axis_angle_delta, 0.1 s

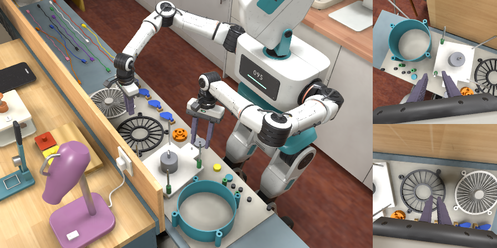R 511 -360 117, 0 0 -100, -5 -100 0, 14. L 409 3 180, 21 13 -97, 50 -86 0, 46. Base. Camera 1010 739 1272, -41 -56 -72, -81 58 1

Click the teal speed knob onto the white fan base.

right position: 0.0 0.0 0.0
left position: -0.7 1.1 2.7; rotation: 0.10 0.02 0.99 0.8
base: 0.0 0.0 0.0
